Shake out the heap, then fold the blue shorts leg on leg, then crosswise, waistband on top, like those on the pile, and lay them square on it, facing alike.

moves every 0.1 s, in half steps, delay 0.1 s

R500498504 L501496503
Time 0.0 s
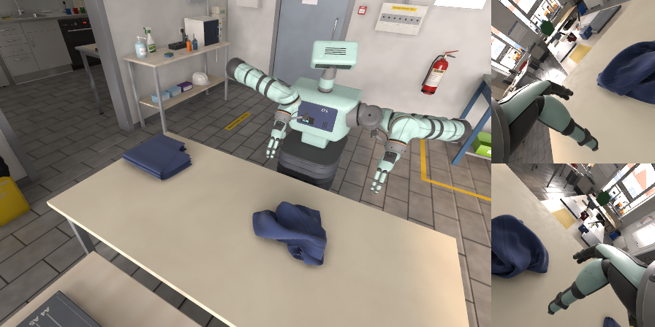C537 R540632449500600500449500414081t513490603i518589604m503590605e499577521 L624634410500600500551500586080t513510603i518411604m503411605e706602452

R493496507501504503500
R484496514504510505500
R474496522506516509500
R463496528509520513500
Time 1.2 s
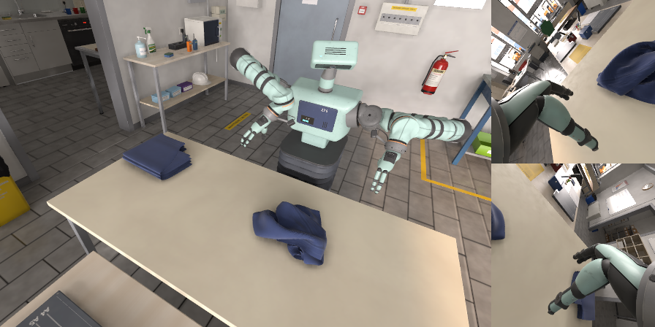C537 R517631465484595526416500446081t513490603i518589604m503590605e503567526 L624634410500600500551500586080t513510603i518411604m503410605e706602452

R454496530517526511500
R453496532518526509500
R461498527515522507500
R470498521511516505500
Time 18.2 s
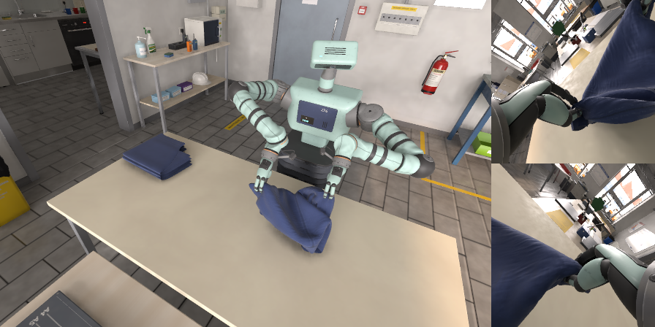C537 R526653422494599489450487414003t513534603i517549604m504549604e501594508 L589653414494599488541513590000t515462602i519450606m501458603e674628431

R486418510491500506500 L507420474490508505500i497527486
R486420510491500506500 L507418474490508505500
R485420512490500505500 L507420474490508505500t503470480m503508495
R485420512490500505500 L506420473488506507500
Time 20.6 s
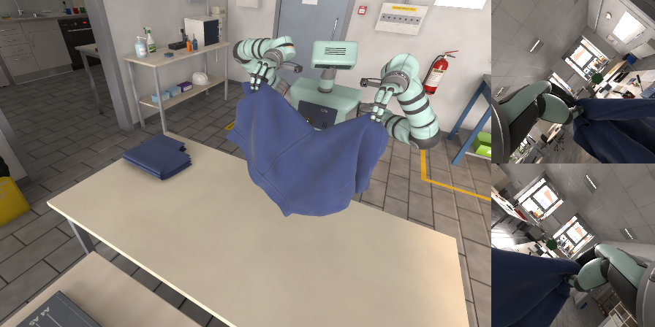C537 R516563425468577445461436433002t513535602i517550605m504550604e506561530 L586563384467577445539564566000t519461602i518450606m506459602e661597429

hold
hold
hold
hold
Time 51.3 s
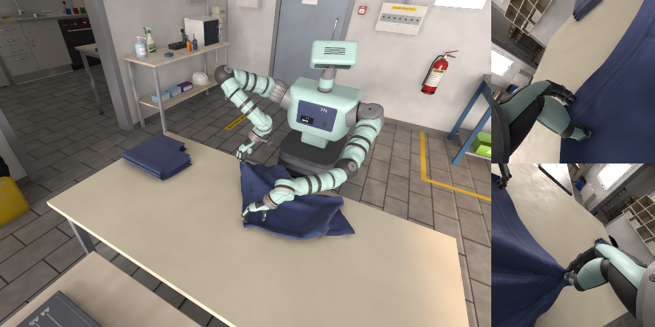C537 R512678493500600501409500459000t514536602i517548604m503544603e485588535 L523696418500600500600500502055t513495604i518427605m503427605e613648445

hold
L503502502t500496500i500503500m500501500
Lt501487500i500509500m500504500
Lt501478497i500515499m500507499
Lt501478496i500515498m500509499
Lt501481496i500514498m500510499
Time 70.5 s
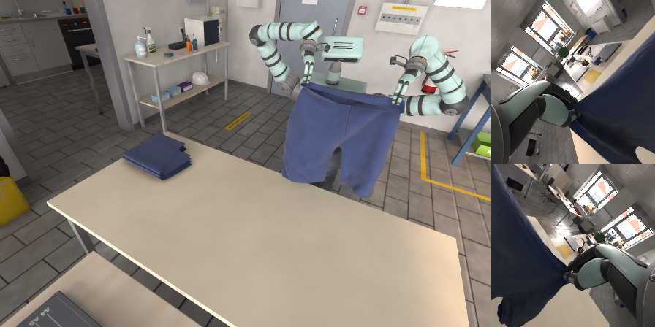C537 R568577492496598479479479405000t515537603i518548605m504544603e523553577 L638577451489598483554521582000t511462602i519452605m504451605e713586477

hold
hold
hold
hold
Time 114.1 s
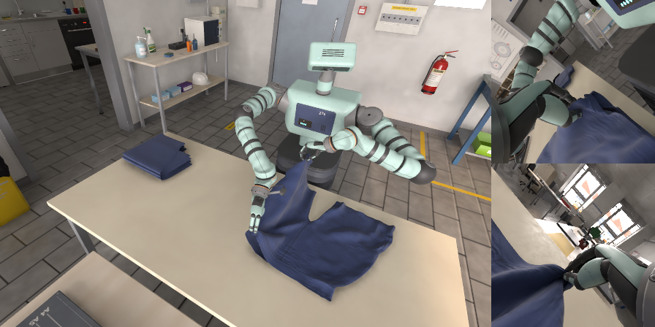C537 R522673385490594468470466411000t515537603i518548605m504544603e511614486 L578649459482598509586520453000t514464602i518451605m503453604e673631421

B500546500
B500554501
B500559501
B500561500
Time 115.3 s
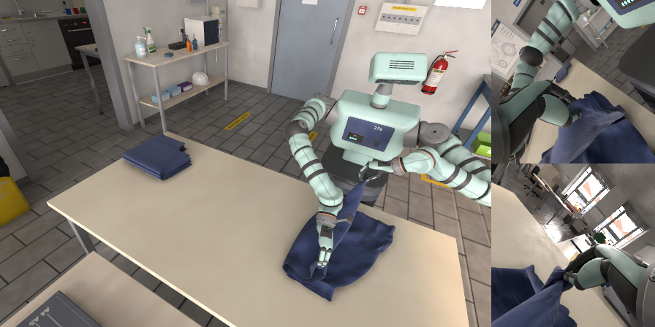C537 R571673357489594468471466411000t515537603i519547605m507544604e558614458 L627649431481598510586521453000t514464602i518451605m503453604e720631393

Ri497475486
Rm497491495
hold
hold
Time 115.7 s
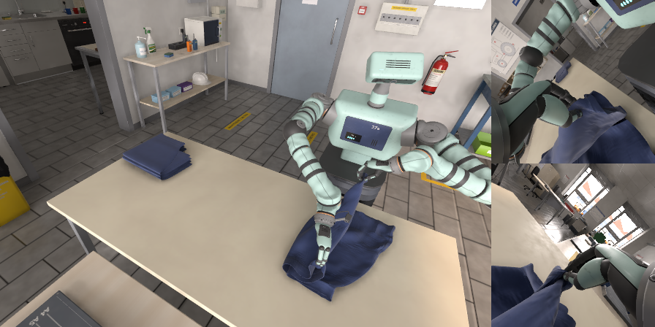C537 R571673357489594468471466411000t515537603i519548605m503543603e558614458 L627649431481598510586521453000t514464602i518451605m503453604e720631393

Rt503532480m501491495
Ri497474486
hold
Rt503532479
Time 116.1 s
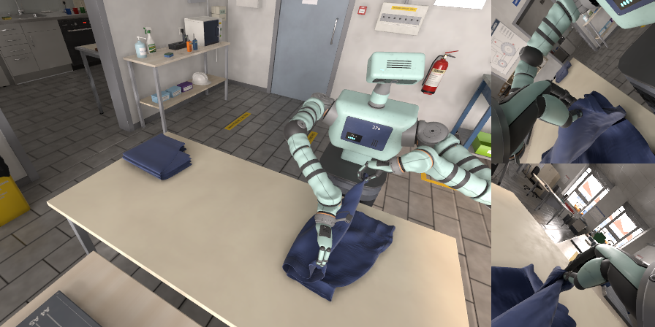C537 R571673357489594468471466411000t516537603i519548606m506543604e558614458 L627649431481598510586521453000t514464602i518451605m503453604e720631393

hold
hold
hold
hold
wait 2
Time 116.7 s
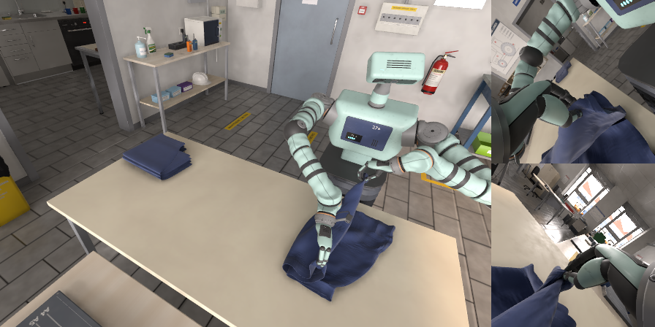C537 R571673357489594468471466411000t516537603i519548606m506543604e558614458 L627649431481598510586521453000t514464602i518451605m503453604e720631393

hold
R501498503499500502500 L509502497
R503502502500500504500 L520508487501500503500
R507508500500500507500 L532514480503498507500
R508510498501498510500 L541522474503498507500
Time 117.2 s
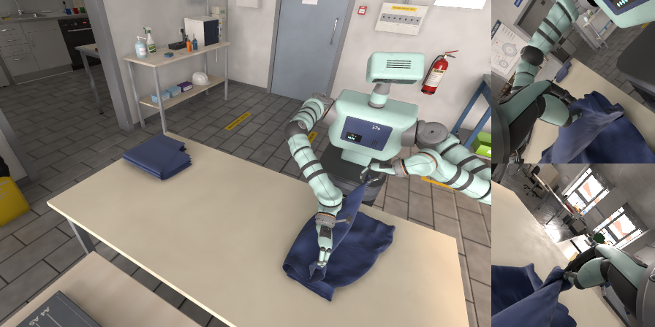C537 R572675356486594468472465411000t516537603i519548606m506543604e559615457 L631651428479597511586524454000t514464602i518451605m503453604e728633396

R507510500500498512500 L542526472503498507500
R507510500500500512500 L541528474504498505500
R506512499501500510500 L539530473504500505500
R506514499501498510500 L536532473503500507500
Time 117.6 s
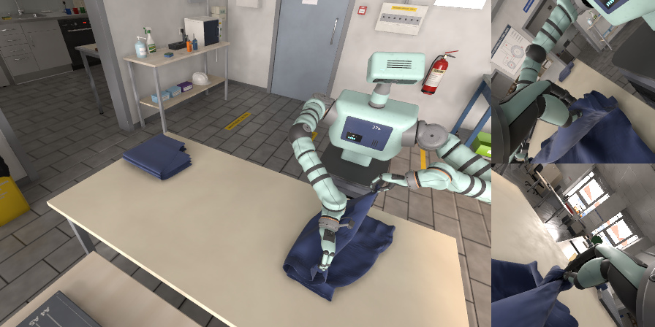C537 R573678355479592468475464410000t516537603i519548606m506543604e563617455 L640658421474596514585529456000t514464602i518451605m503453604e741636405

R504514500500498512500 L535536475503498507500
R507514500501498513500 L534538477503496507500
R506514499502500511500e532508487 L532540480503498507500
R506516499502500511500e535508487 L532542480502498504500
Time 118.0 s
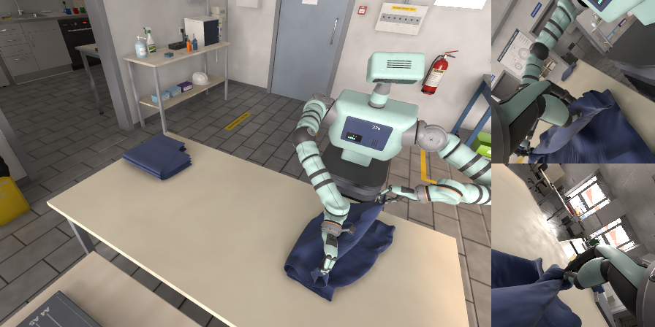C537 R574682355471591469480463409000t516537603i519548606m506543604e568619453 L648667415468593516583536458000t514464602i518451605m503453604e750641414

R506514499501498513500 L529544481502498504500
R506514499501498513500 L525546483501498506500
R506514499502498511500 L521546485501498506500
R506514499502498511500 L520548487502498504500
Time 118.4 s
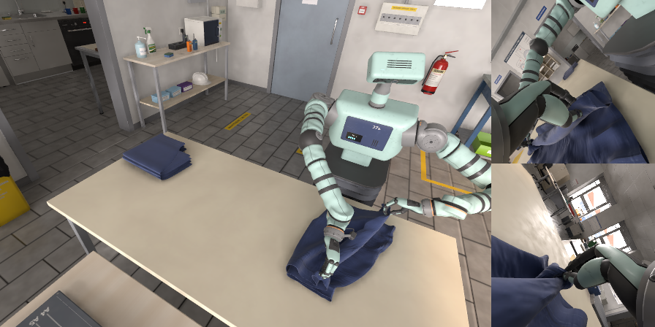C537 R575686353463588470484463409000t516537603i519548606m506543604e574621451 L654678411464592517582540460000t514464602i518451605m503453604e754647421

R504514500500500512500 L519550489502498504500
R504514500501500510500 L518548490502498504500
R503510502502498508500 L514540493501498503500
R501506503500498507500 L508528495
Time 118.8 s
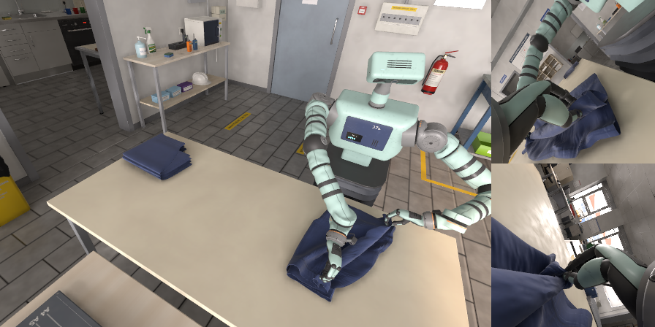C537 R576689353457585471488463408000t516537603i519548606m506543603e578625451 L657689408461590518582544462000t514464602i518451605m503452604e754654426

R501500503 L503512499500500500500
L502500501500500500500
hold
hold
hold
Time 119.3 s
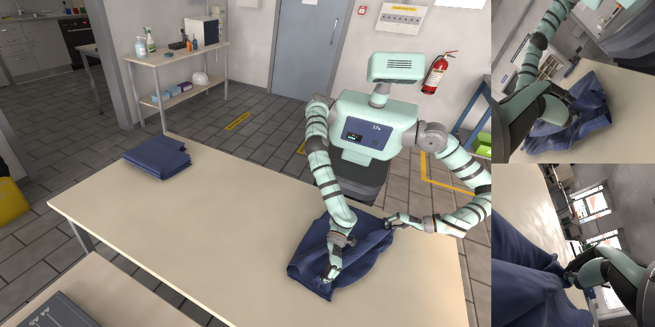C537 R576690353456585471489462408000t516537603i519548606m506543603e579626450 L658691408460590518581544462000t513464602i518451605m503452605e754655427

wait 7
Rt502529482i497477488m498493496 L498498503t504472484i498522489m501509495
Rt499511494i498492495m498503499 Lt502490495i499508496m500499498
Rt497485502i499511500m498518502 Lt500514502i500489500m500486500
Rt497474502i499519500m499524502 L501496503t499525502i499482500m499484500
Rt497470502i499521500m498523502 Lt499529502i500480501m500482501
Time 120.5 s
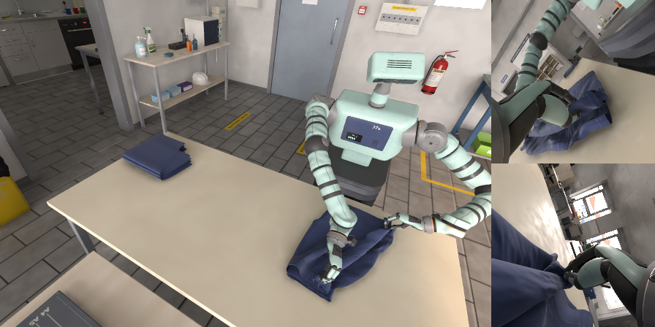C537 R576690353456585471489462408006t514533603i518552605m505552604e579626450 L658691408460590518581544462008t513467603i518448604m504445604e754655427

Rt499481500i500513500m499512500 Lt499519501i500488501m500490501
R500498504t500493500 Lt500507500i500496500
Ri500499500
Rt500501500i500499500
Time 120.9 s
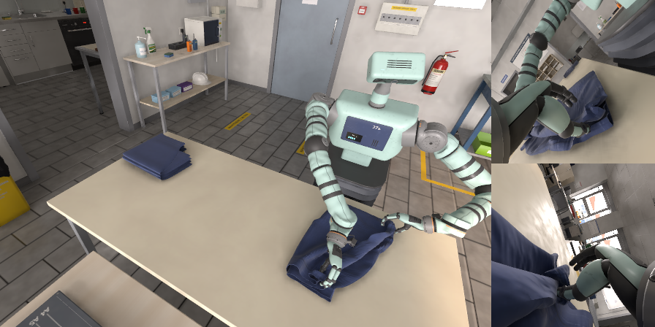C537 R576690353456585471489462408046t512510605i518568605m503568605e579626450 L658691408460590518582544462045t512490604i518432606m504432605e754655427

Rm500499500
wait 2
R500478504500500496500t500499500i500501500m500501500 L502484501498498496500t500501500i500499500m500499500
R500460504501502491500t500498500i500502500m500502500 L507468497495498492500t500502500i500497500m500498500
R501440506501502484500 L509452494494496487500t500503500i500496500m500497500
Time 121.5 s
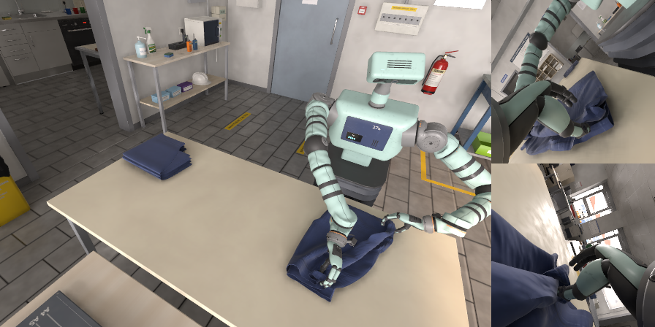C537 R576687353457586471488463408044t513511605i518568605m503568605e577622450 L658689407462591517583542462045t513490604i518432605m504432605e755652426

R499428509502502478500t500498500 L506442490492494483500t500502500i500498500
R491442518505504474500 L501446484491494480500t500504500i500497500m500497500
R478464526507506471500 L496456476491492477500t500502500
R461480539508506472500 L488468471492492478500t500503500i500497500m500497500
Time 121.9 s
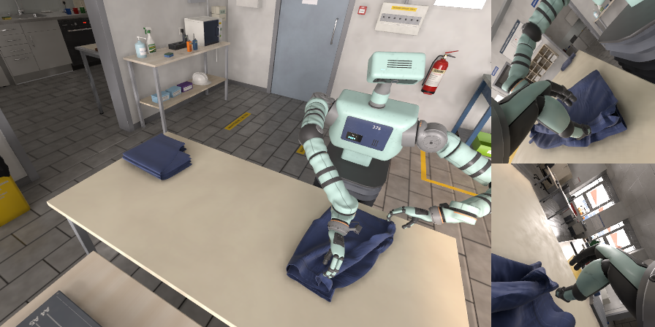C537 R576675355472592474480468408048t512509605i518569605m503569605e567612453 L660678404474596510589527464052t512493604i518428605m504428605e756638419

R445486548511506476500 L481476466494492484500
R438490553511508479500 L479482465494494487500
R438492553511508483500 L480486468495494490500
R439494551511506486500 L480490468497494491500
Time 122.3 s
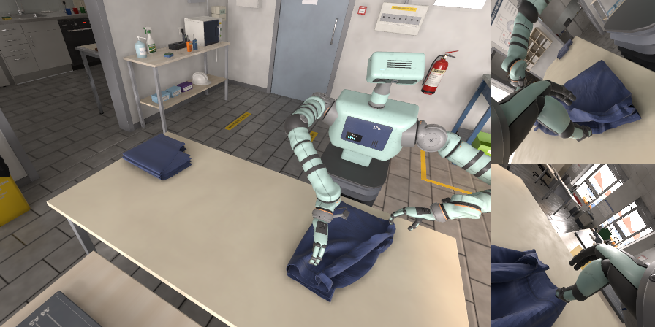C537 R564673365487598482470479407048t512509605i518569605m503569605e553606462 L656674395487599505594514468056t512495604i518426605m504426605e750634411

R440496549510506488500 L482492469497496493500
R450498541509504489500 L485494476498496496500
R464498529507502493500 L488496485498498496500
R482496517502502497500 L494496494
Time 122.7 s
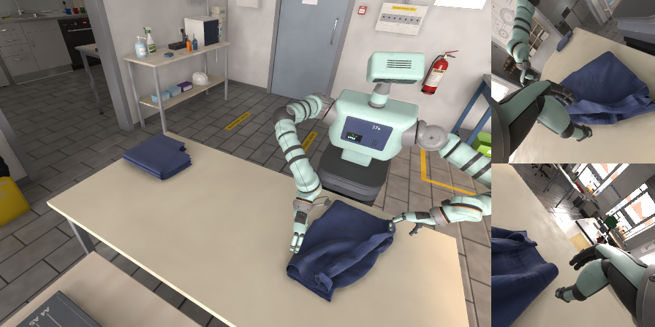C537 R553673374496599490465489407048t512509605i518569605m503569605e545604469 L653673389491600503595509471056t512495604i518426605m504426605e745635407

hold
L501498503
hold
L498498503
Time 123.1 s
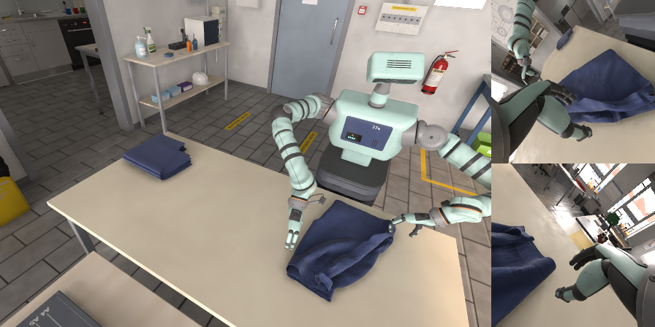C537 R551673375496599490464489407048t512509605i518569605m503569605e544604469 L652673388492600503595509471056t512495604i518426605m504426605e744635407

R506498499497494501500 L489498502500502500500
R513498491494488501500 L477498502498508499500t500499500
R521500485491480503500 L466500502499512497500i500501500m500501500
R528502482488476504500 L456502502498516496500t500498500i500503500m500503500
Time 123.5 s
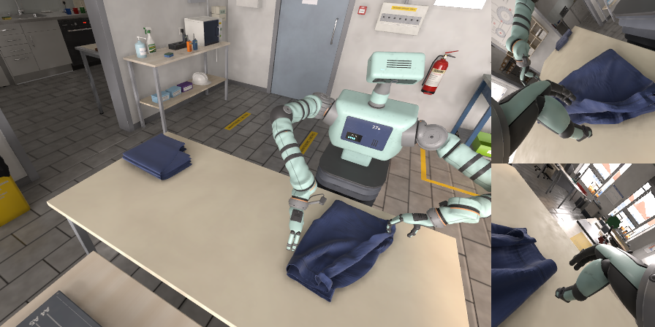C537 R553673374496599487471487405048t512509605i518569605m503569605e544606469 L649674388492600503594508467056t512495604i518426605m504426605e739637404

R530502479486474503500 L451502502498518496500t500494500m500502500
R530500479487472501500 L451502502498518496500t500498500m500502500
R529500481487472501500 L451502502497518498500t500495500i500503500m500502500
R529500481486474500500 L451500502497518498500t501490499i500508499m500505499
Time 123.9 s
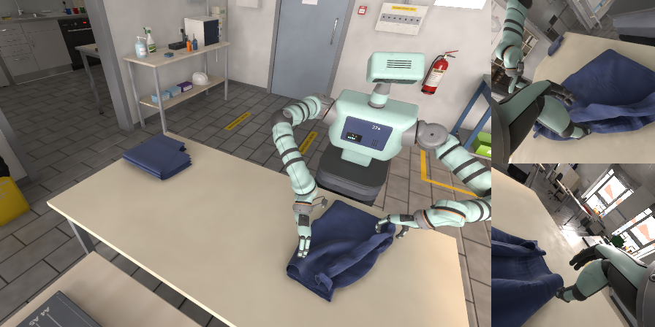C537 R560674368498597477491477403048t512509605i518569605m503569605e545610467 L638675388496600502589505454050t513491604i518429605m504428605e726640398

R530500479484474499500 L453502503498516496500t500498500i500501500m500501500
R532502480487472499500 L454502501498516496500t500493500i500504500m500503500
R531502482488474497500 L454502501497516498500t500503500i500499500
R531504484488476497500e552472464 L458502502497516498500t500502500m500501500
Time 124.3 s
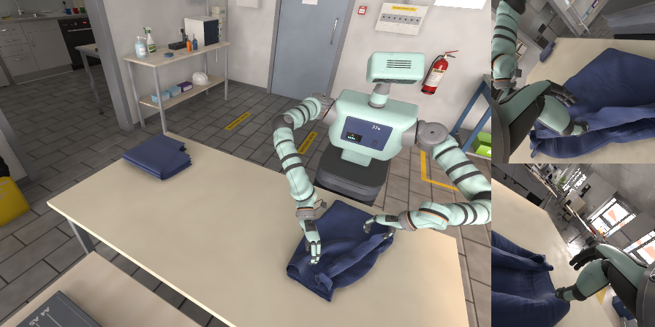C537 R567675362504595468511467406048t512509605i518569605m503569605e549613464 L628676388499600501582502443040t513485604i518433605m504431605e713641394

R523500486487482499500e564456456 L465500503498514499500m500501500
R514490490488486500500 L473498502498510499500
R513492499496490500500 L484498502497506501500
R507496504
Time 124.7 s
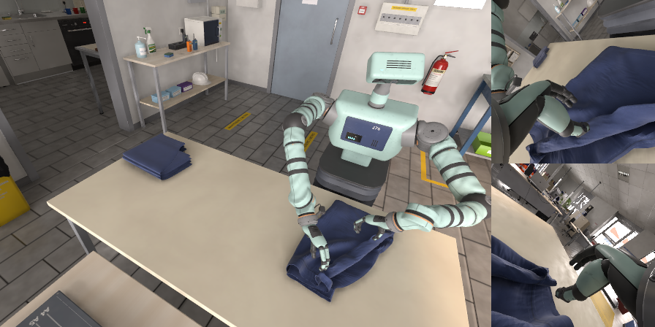C537 R571675358510591461523460411048t512509605i518569605m503569605e559606458 L621677387500600500576500435042t513488604i518433605m504433605e705642393

hold
hold
hold
hold
R503498507
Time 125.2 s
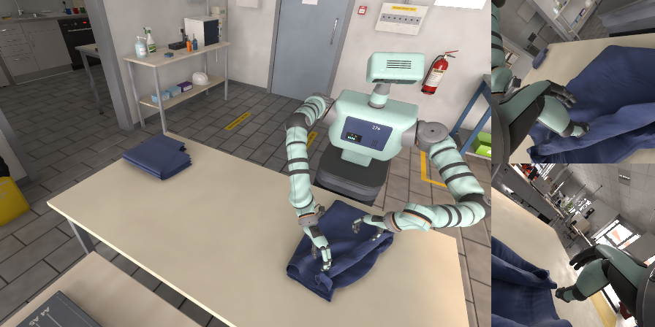C537 R572675358510592461524460411048t512509605i518569605m503569605e559606458 L620677387499600500576500435042t513488604i518433605m504433605e705642393

L502498501
R503498507
hold
L499496502
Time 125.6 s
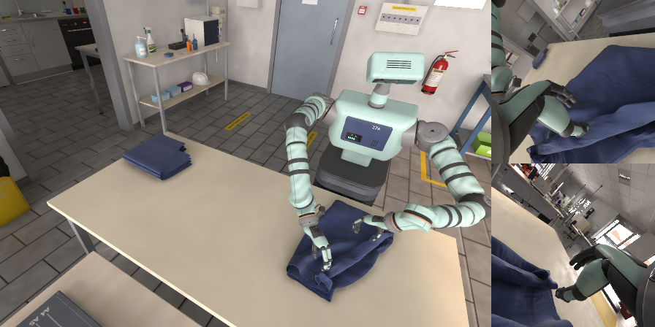C537 R572675358510592461524460411048t512509605i518569605m503569605e559606458 L621677387499600500576500435042t513488604i518433605m504433605e705642393

hold
R501500506 L501500503i500501500m500501500
R502508504 L501508503
R503518502 L502516501500502500500i500500501
R506528499498500499500 L503528499t500494500i500503500m500502500
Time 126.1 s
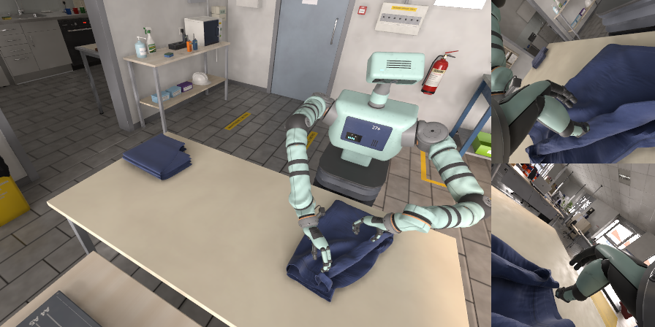C537 R572678358510592461524460411048t512509605i518569605m503569605e559609457 L621679387500600500576500435041t513488604i518433605m504434605e705643393

R507536497 L503536499501504498500t500497500i500503500m500502500
R507538497 L504536500t500494500i500504500m500502500
R505534496 L504534500500502500500t500501500i500500501
R506526499 L502528501498502499500t500501500i500501500
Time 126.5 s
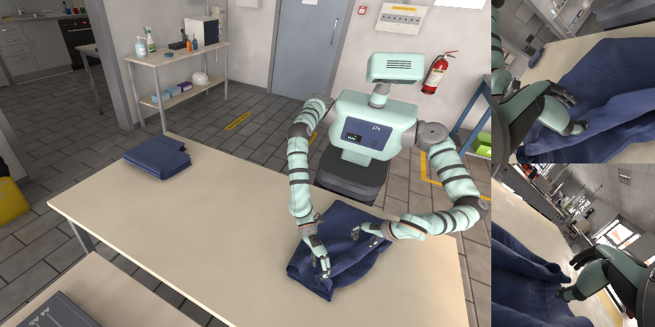C537 R573686356511591461524460412048t512509605i518569605m503569605e563617455 L622688386500600501574500433034t513483604i518437605m504436605e704647395

R504518500 L502516501498502499500t500501500m500501500
L501506503
hold
hold
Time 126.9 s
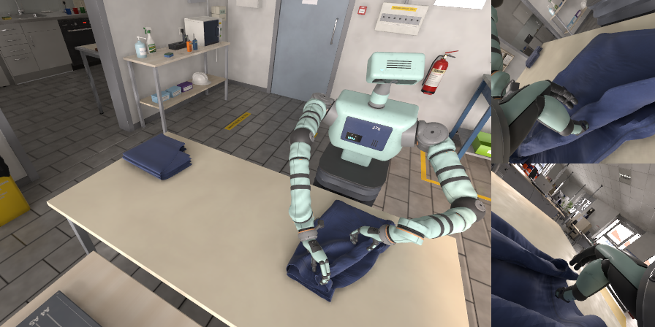C537 R573689355511591461524459412048t512509605i518569605m503569605e565620455 L622691386501600500574500432035t513485604i518437605m504437605e704649396

Rt500504500i500496500m500497500 Lt500497500i500502500m500503500
R501498506500498500500t501507500m500498500 Lt500494500i500503500m500502500
Rt500501500i500499500m500499500 Lt500500501i500500501m500501500
Rt500504500i500497500m500498500 Lt500497500i500502500m500501500
R500494507t500499500i500499500 L501496503t500501500i500501500
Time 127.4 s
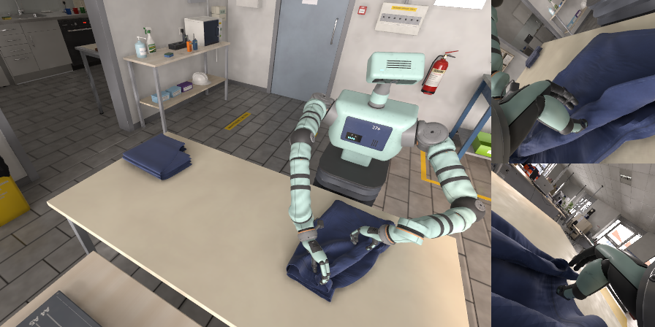C537 R574690355511591461524460412042t513513605i518567605m503568605e565620454 L622691386501600500574500432031t513482605i518439606m504438605e704649396

Rt500503500i500496500m500496500 Lt500497500i500504500m500504500
Rt500501500i500499500m500499500 Lt500495499i500504499m500501500
Rt501512498i500492499m500497499 Lt500499500i500501500
Rt500503500i500498500m500497500 Lt500497499i500503499m500501499
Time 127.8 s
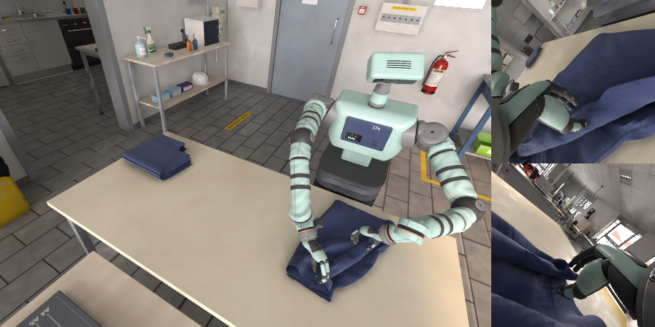C537 R573689355511591461524460412037t513515605i518564605m503565605e565620454 L622691386501600500574500432024t513479604i518443605m504441605e704649396

Rt500509499i500493499m500496500 Lt501490498i500506499m500504499
Rt499497501i500502501m500499501 Lt500501500i500499500m499500500
Rt499501500i500498500m500498500 Lt500494499i500503500m500502500
Rm500499500 Lt499502501i500500501m500501501
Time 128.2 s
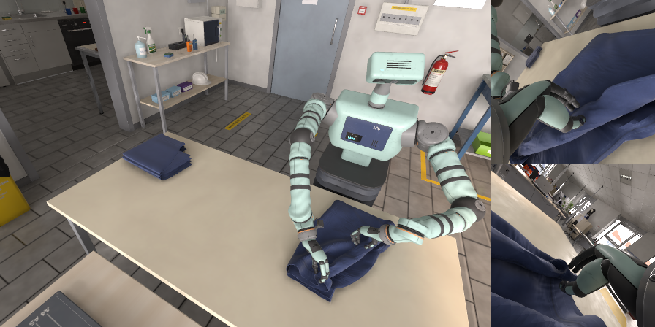C537 R573689355511591461524460412028t513521604i518560605m503562605e565620454 L622691386501600500574500432018t513475604i518445605m503442605e704649396

Rt501511497i500492498m500496499 Lt500495499i500503499m500502500
Rt500501500i500499500m500497500 Lt500503501i500499500m500500501
Rt501505500i500497500m500498500 Lt500499500i500502500m500501500
Rt501510498i500494499m500496499 Lt501491498i500507499m500504499
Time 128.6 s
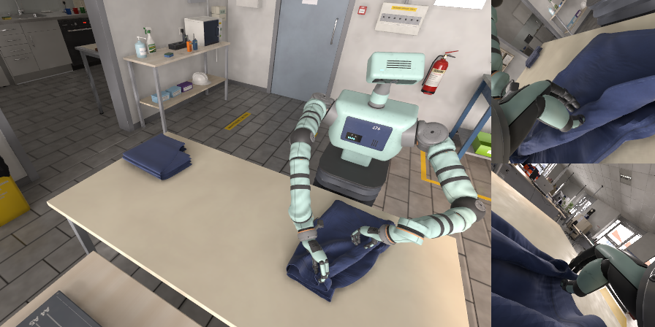C537 R573689355511591461524460412020t513525603i518556605m503558605e565620454 L622691386501600500574500432016t513474604i518446605m503443605e704649396

Rt502521493i499486496m500493498 Lt500499501i500501501m500504500
Rt503529486i499480492m500489496 Lt500496499i500502499m500502499
Rt502521489m500491497 Lt499504502i500498501m500499501
Rt502513494i500488496m500495499 Lm500501500
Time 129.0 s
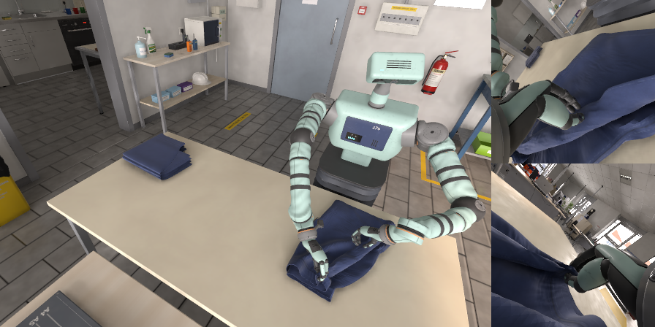C537 R573689355511591461524460412000t514537600i517549603m503551603e565620454 L622691386501600500574500432009t513470604i518449605m503447605e704649396

Rt502517492i500485494m500495499 Lt500500501i500502501m500503501
Rt503522488i499481492m501492498 Lt500498500m500505500
Lt500494498i500503499m500501499
Rt502519490i497482493 Lt500499500i500501500m500502500
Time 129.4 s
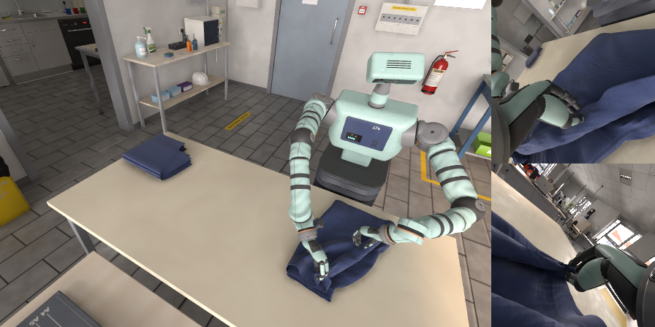C537 R573689355511591461524460412000t515538601i520549604m504549604e565620454 L622691386501600500574500432006t513469604i518452605m503450605e704649396

Rt502523486i497479490m500491496 Lt500496500i500504500m500504500
Rt503526484i496477489m500490496
Rt504527483i497477487 Lt500496500i500506500m500505500
Rt504527483i499476487 Lt500495500i500506499m500505500
Rt504528483i498476487m500490495 Lt500495500i500506499m500505500
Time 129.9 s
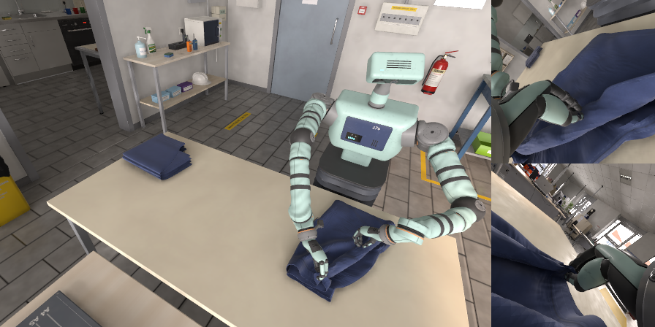C537 R573689355511591461524460412000t514537601i518548605m504548604e565620454 L622691386501600500574500432000t513466605i518455606m503454605e704649396

Lt500495500i500506498m500505500
Lt500494499m500506499
Ri498475487 Lt501491497i499505498m500502499
Rm502490495 Lt503478490i498513494m501506496
